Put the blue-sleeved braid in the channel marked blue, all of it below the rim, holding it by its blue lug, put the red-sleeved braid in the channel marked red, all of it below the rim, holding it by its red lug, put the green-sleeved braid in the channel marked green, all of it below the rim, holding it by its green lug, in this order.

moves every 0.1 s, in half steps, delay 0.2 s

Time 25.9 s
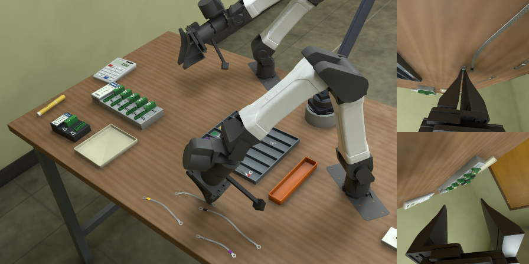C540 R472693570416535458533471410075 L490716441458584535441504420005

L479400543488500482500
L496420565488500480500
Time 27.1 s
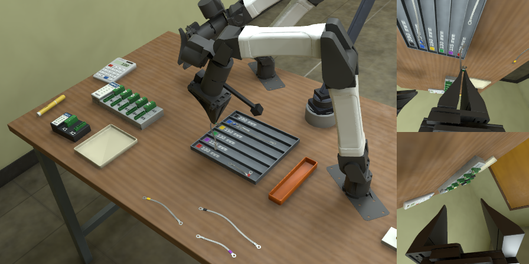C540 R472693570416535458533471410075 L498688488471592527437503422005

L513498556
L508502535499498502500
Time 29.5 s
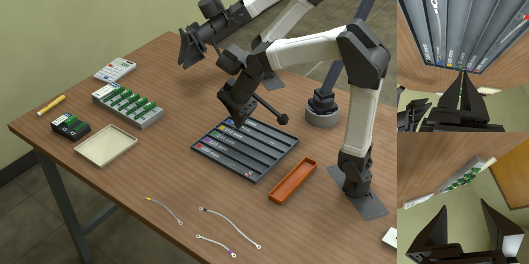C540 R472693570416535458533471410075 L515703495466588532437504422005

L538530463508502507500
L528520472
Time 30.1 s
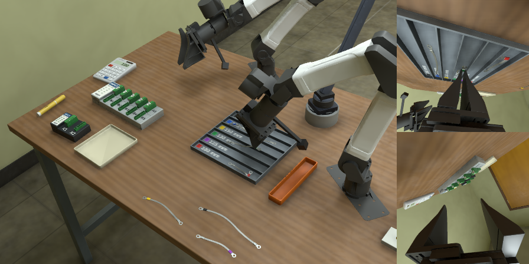C540 R472693570416535458533471410075 L525712485461585537437505422005

hold
hold
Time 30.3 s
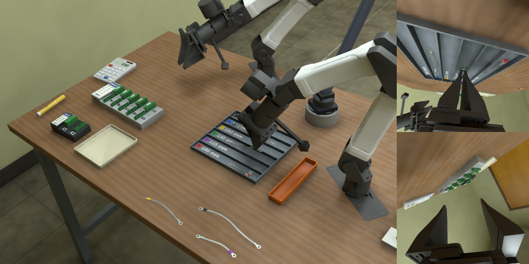C540 R472693570416535458533471410075 L526712485461584537437505422005

hold
L503516497502502501500
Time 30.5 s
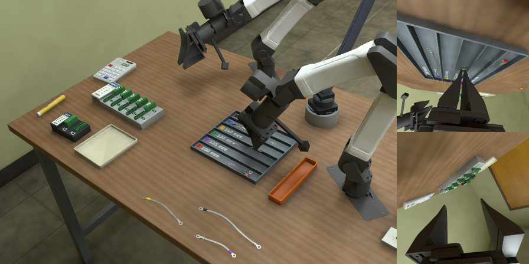C540 R472693570416535458533471410075 L526712485461585537437505422005

L506532496501502498500
L506536496501502496500
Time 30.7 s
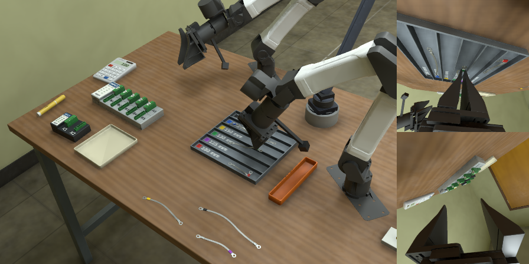C540 R472693570416535458533471410075 L526712485461585537437505422005

L503530499
L503524499
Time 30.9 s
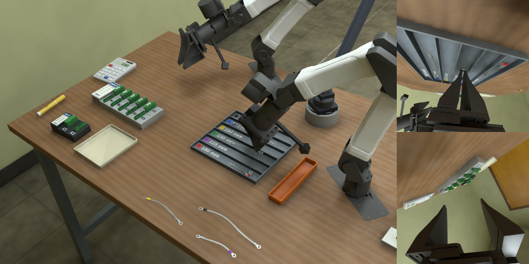C540 R472693570416535458533471410075 L527715484462585537437505422005

L504522501
L502516501
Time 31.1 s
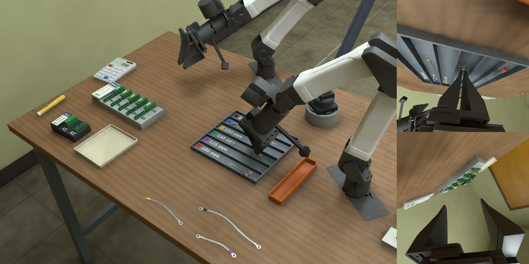C540 R472693570416535458533471410075 L527717484462585537437506422005

hold
hold
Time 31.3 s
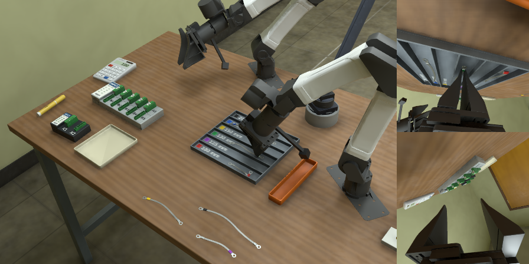C540 R472693570416535458533471410075 L527719484462585537437506422005

hold
L507512498499502497510
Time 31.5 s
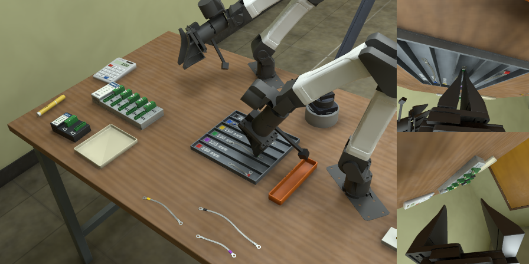C540 R472693570416535458533471410075 L526719484461584537437506422005

L507512498499502497508
hold
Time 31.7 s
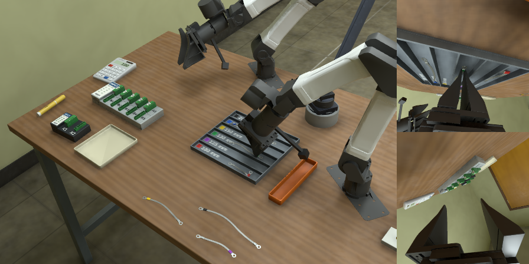C540 R472693570416535458533471410075 L526719484461584537437506422009

hold
hold
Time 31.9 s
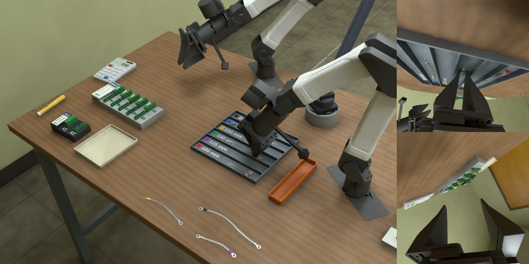C540 R472693570416535458533471410075 L526719484461584537437506422013

hold
L503486499502502501500
L497460497504502501509
L495432492503500503500
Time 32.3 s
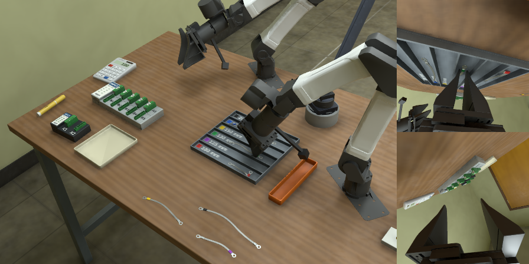C540 R472693570416535458533471410075 L526719484461584538437506422013

L485410483502500505508
L473410470501502503500
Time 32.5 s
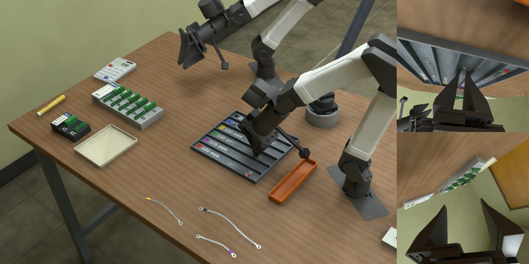C540 R472693570416535458533471410075 L527717484462584538437506423022

L463422458
L462438453501500498500
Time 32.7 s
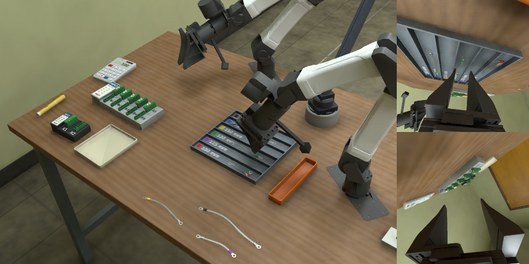C540 R472693570416535458533471410075 L526710482461584538437506422030

L465450457
L474464468
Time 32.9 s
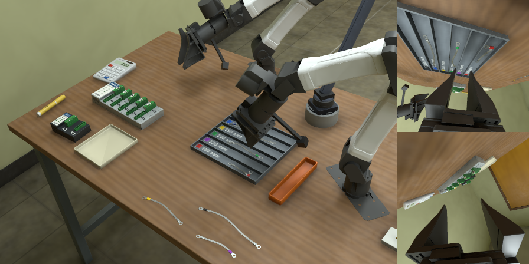C540 R472693570416535458533471410075 L522702478460584538437505422030

L483476478
L493488491
